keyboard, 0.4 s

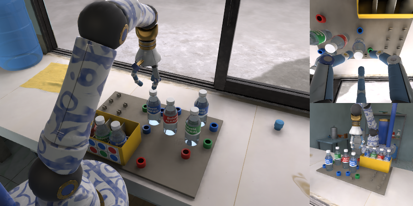R -39 524 773, -1 100 0, -56 -1 83, 47, tips 0 -32 147, 27 16 146, -27 16 147. Base. Camera 748, -2 63 78, 100 3 0

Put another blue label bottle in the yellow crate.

> d12 f11 w4 x1
